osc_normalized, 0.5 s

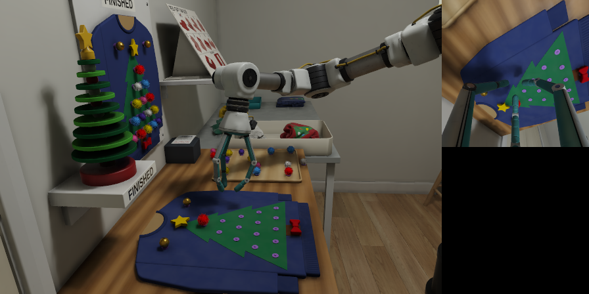R 596 -55 900, 13 23 -97, -50 86 13, 35, tips 0 -24 199, 21 12 199, -21 12 200. Base. Camera 466 717 1281, 17 -93 -32, -98 -16 -6

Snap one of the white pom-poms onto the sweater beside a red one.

[-0.356, -0.663, 0.003, 0.005, -0.010, 0.011, 0.59, 0.000, -0.007, 0.000, 0.008, 0.002, 0.001, 0.000, 0.000, 0.000, 0.000, 0.000, 0.000]
